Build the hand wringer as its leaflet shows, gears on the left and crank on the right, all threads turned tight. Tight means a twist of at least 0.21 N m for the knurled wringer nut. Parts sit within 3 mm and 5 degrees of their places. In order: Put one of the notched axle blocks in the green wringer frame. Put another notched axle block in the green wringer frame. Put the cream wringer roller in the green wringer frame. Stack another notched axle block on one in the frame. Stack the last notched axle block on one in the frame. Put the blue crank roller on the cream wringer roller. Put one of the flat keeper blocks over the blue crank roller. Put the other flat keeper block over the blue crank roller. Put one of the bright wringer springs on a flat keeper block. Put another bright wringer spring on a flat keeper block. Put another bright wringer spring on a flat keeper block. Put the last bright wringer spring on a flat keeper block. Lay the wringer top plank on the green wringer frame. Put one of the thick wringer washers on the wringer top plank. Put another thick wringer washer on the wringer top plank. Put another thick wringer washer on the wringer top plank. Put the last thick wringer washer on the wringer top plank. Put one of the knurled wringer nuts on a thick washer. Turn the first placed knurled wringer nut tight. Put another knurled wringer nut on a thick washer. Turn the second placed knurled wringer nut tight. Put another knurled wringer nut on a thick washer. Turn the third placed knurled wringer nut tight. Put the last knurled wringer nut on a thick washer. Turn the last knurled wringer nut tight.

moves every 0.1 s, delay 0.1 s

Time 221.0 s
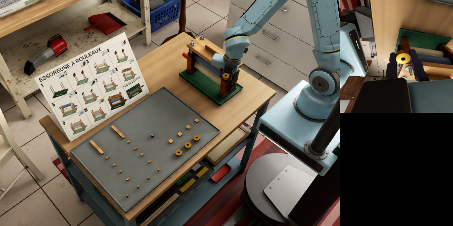C551 R561743491500600501407500537026e616636506

R516473525499468499500
R516474525500469499500e533493504
R516474526500469500500
R517477527500468500500
R518482529500464500500
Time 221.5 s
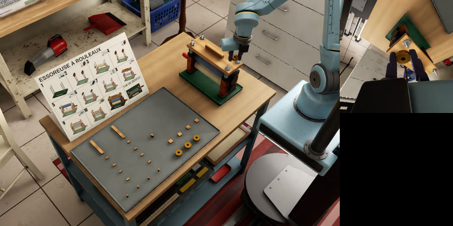C551 R570728505500600500402500478026e635631508

R517493528500466500500
R514508522500473499500
R509520514500482499500
R504524507500490500500
R502519503
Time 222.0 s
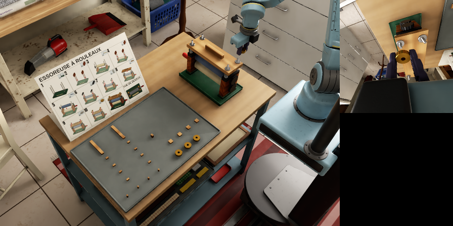C551 R577730517501600500424500435026e645633516

R500512501500499500500
R500505500
hold
R500500500
hold
